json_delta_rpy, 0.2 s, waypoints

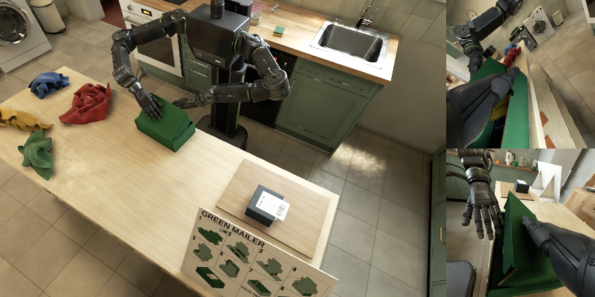R 477 -87 934, -41 20 -89, 52 85 -5, 26, tips 46 87 62, 23 121 81, 4 130 85, -15 121 82, -33 104 71. L 392 40 893, 5 -17 -98, -27 95 -18, 25, tips 47 -87 62, 22 -121 81, 3 -129 86, -15 -122 82, -33 -102 74. Base. Camera 1072 589 1769, -53 -26 -81, -50 87 5

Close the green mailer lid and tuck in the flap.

{"right": {"position": {"x": -0.2, "y": 0.4, "z": -0.5}, "rotation": {"roll": -0.2, "pitch": 0.1, "yaw": 0.1}, "grip": 0.30, "thumb": {"thumb_x": 0.0, "thumb_y": -0.1, "thumb_z": 0.1}, "index": {"index_x": -1.0, "index_y": -3.0, "index_z": 3.1}, "middle": {"middle_x": -0.2, "middle_y": -0.7, "middle_z": 0.8}, "ring": {"ring_x": -0.1, "ring_y": 0.1, "ring_z": -0.1}, "little": {"little_x": -0.1, "little_y": 0.8, "little_z": -0.5}}, "left": {"position": {"x": 0.4, "y": 0.1, "z": -0.2}, "rotation": {"roll": 0.1, "pitch": 0.3, "yaw": 0.3}, "thumb": {"thumb_x": 0.8, "thumb_y": -0.4, "thumb_z": 0.2}, "index": {"index_x": 0.0, "index_y": -0.1, "index_z": 0.2}, "middle": {"middle_x": 0.0, "middle_y": -0.1, "middle_z": -0.1}, "ring": {"ring_x": 0.4, "ring_y": 0.9, "ring_z": 1.0}, "little": {"little_x": -3.0, "little_y": 0.1, "little_z": -0.5}}, "base": {"forward": 0.0, "left": 0.1, "turn_left": 0.0}}
